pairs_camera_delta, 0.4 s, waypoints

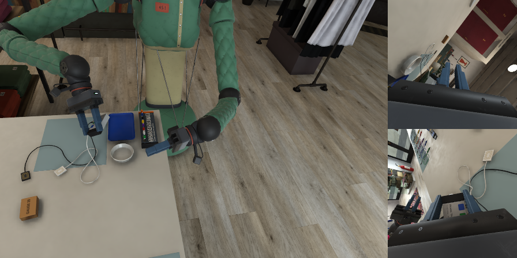R -333 2 806, 27 96 2, -87 23 42, 50. L -137 71 768, -89 35 -30, 19 -31 -93, 13. Camera 726, 12 -69 -71

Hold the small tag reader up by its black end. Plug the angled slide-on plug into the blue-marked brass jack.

R: position x=-23 y=-32 z=+58 rotation rx=-1.2 ry=-21.6 rz=+5.5 grip=-10 | L: position x=+0 y=+0 z=+0
